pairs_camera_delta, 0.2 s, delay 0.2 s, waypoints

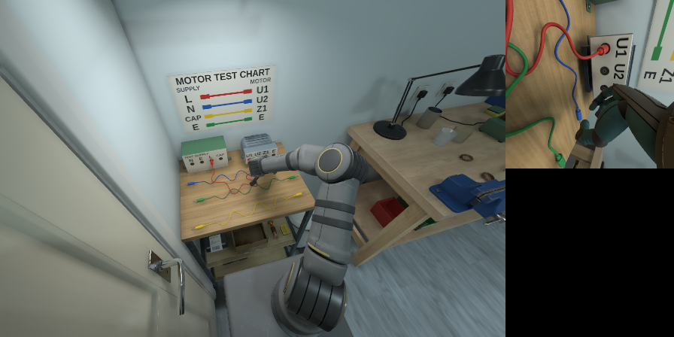R 97 -2 878, 63 38 68, -28 -70 65, 12, tips 14 22 90, 14 57 91, 6 37 63. Base. Head -14 48. Camera 693, 0 -67 -74

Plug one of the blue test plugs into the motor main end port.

position x=+4 y=+1 z=+4 rotation rx=+0.6 ry=+1.0 rz=+1.1 grip=+1 thumb thumb_x=+0 thumb_y=-2 thumb_z=+0 index index_x=-1 index_y=+2 index_z=+0 middle middle_x=+0 middle_y=+0 middle_z=+0 | base forward=+0 left=+0 turn_left=+0.0
